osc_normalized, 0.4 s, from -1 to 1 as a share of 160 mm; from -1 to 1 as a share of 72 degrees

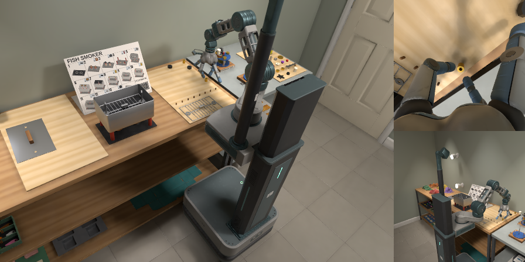R 558 -146 59, -6 5 -100, 2 -100 -5, 31, tips 0 -25 158, 123 0 139, 0 25 157, -124 0 138. Base. Camera -645 931 1063, 55 -48 -68, -59 -80 9

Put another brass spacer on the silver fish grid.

[0.003, 0.002, -0.030, 0.000, 0.000, 0.000, 0.60, 0.000, 0.000, 0.000, 0.000, 0.000, 0.000, 0.000, 0.000, 0.000, 0.000, 0.000, 0.000, 0.000, 0.000, 0.000]
